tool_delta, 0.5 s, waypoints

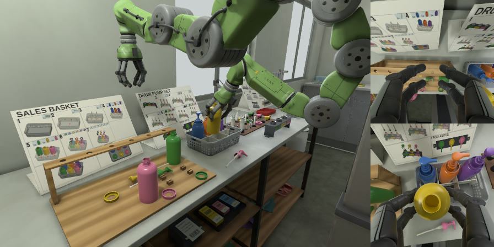R 135 250 884, -31 87 38, 79 2 61, 45, tips 19 -31 146, 18 31 146, -18 31 146, -18 -31 146. L -217 99 834, 0 100 0, 73 0 68, 26, tips 19 21 147, 18 -21 147, -18 -20 147, -18 21 147. Base. Camera 1276, 0 31 95, 100 0 0

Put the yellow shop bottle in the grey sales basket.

R511571525490497515485t500514496i500479494m500479494r500522494 L500500500500500500501t500500500i500499500m500500500r500500500 B500500500
